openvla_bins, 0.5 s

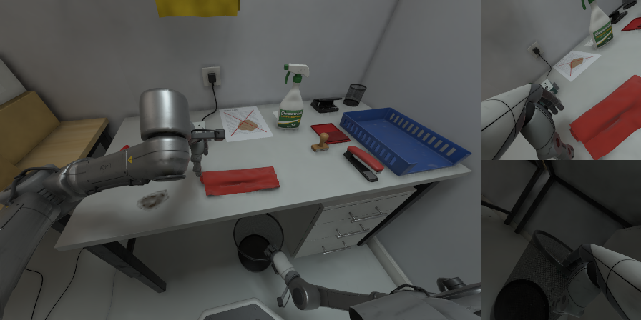R 145 481 848, -17 39 91, -36 -88 31, 44, tips 14 20 134, 25 81 135, 7 81 135, -11 81 131. L -114 3 511, 0 73 69, 6 68 -73, 69, tips 12 -8 134, 25 -94 135, 6 -94 135, -11 -94 132. Base. Head -11 43. Camera 1183, 0 -73 -68

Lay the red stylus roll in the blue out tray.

128 88 86 128 128 128 109 128 128 128 128 128 128 128 128 128 128 128 128 128 128 128 128 128 128 170 128 128 128 128 128 128 128 128 128 128 128 128 128 128 128 128 128
